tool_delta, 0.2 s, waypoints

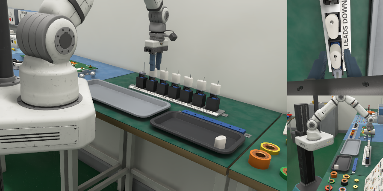R 70 295 1208, 1 100 -1, -63 0 -78, 31. Base. Camera 1212, 2 33 94, 100 -7 0

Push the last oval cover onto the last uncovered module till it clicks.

R536520439499500488500 B500500500
